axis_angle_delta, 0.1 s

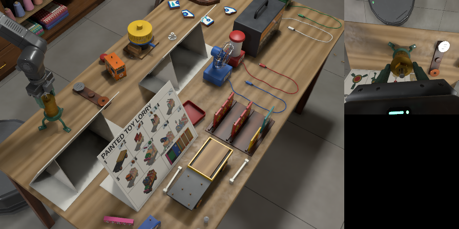R 476 -191 167, 1 0 -100, 50 87 0, 61. Base. Camera 887 -1203 1379, 6 59 -80, 100 -9 0

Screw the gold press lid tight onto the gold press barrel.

position: 0.0 0.1 0.0; rotation: 0.00 0.00 -1.00 30.0; gripper: 5.4
base: 0.0 0.0 0.0
